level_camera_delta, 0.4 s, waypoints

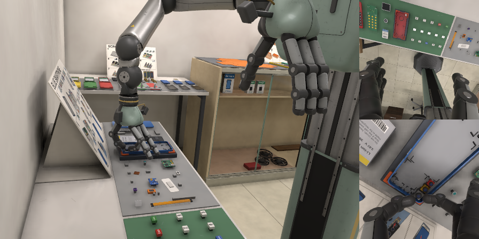R -133 393 877, 1 100 -6, 90 -4 -44, 11, tips 0 -15 129, 23 97 134, 0 14 131, -23 99 132. L 163 92 482, 0 100 0, -45 0 90, 126, tips 0 76 145, 23 -74 147, 0 -74 147, -23 -74 147. Base. Camera 1282, 3 30 95, 100 -9 0

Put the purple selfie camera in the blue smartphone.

R500498500500500500501t500500500i500505495m500500500r500503497 L500500500500500500500 B500500500
